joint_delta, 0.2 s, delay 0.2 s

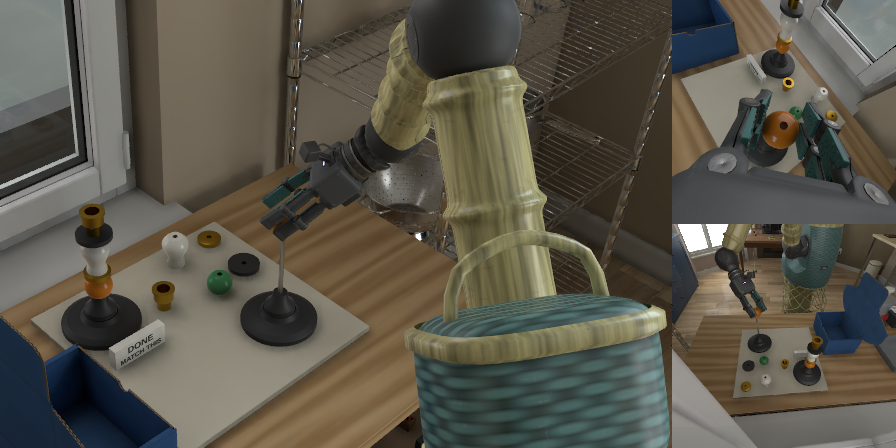R joints 153 16 -46 110 72 -56 50, 645 -595 240, 62 34 -71, 50 -87 2, 42. Torso joints 506. Camera -18 499 1191, 37 -71 -60, -86 -50 7

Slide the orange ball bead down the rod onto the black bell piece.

R471536524509533531442490
